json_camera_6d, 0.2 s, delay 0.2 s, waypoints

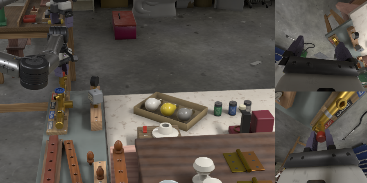R -331 -83 1994, -1 90 43, -56 36 -75, 26. L -352 -321 2135, 0 91 41, 74 28 -61, 94. Base. Camera 927, 0 -90 -44
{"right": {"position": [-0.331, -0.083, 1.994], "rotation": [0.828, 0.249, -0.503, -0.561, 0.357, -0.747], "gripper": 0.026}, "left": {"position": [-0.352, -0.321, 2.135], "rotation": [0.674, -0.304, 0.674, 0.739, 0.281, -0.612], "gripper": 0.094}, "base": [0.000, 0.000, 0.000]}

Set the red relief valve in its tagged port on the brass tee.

{"right": {"position": [-0.331, -0.083, 1.995], "rotation": [0.528, 0.373, -0.763, -0.849, 0.225, -0.477], "gripper": 0.015}, "left": {"position": [-0.351, -0.321, 2.135], "rotation": [0.674, -0.304, 0.674, 0.739, 0.281, -0.612], "gripper": 0.094}, "base": [0.000, 0.000, 0.000]}
